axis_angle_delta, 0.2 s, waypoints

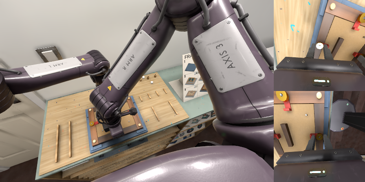R 340 -6 82, 0 -1 -100, -100 -8 0, 27. L 520 -4 82, 0 0 -100, -98 -21 0, 27. Base. Camera 128 -26 634, 58 -22 -78, -35 -94 0

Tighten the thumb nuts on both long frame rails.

right position: 0.0 0.1 -0.1; rotation: 0.01 0.02 1.00 28.0
left position: -0.1 0.0 -0.1; rotation: 0.00 0.00 1.00 28.0
base: 0.0 0.0 0.0
